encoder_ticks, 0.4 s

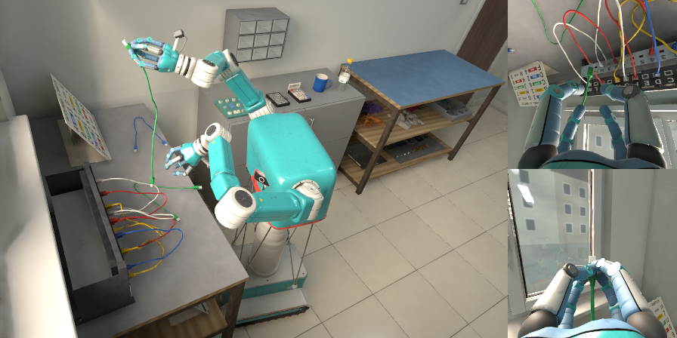R joints 146 30 -89 62 36 -77 -147, 582 -43 687, 93 -23 28, 2 -73 -68, 3, tips 0 -1 120, 7 0 123, 0 16 122, -15 0 122. L joints 110 44 -65 114 69 -89 37, 485 29 279, 68 -17 -71, -33 80 -51, 36, tips 0 25 123, 25 0 123, 0 -25 124, -25 0 123. Torso joints 294. Base. Camera 603 1012 1164, -30 -69 -66, -95 28 14
3706,2391,1035,2758,2458,1169,379,3,0,-1,120,7,0,123,0,16,122,-15,0,122,3296,2544,1310,3347,2837,1038,2473,36,0,25,123,25,0,123,0,-25,124,-25,0,123,294,0,0,2048

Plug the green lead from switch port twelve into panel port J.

3706,2391,1035,2757,2458,1170,379,0,0,13,110,-21,0,102,0,-9,106,11,0,105,3288,2545,1307,3350,2833,1046,2462,35,0,25,123,25,0,123,0,-25,124,-24,0,123,294,0,0,2048
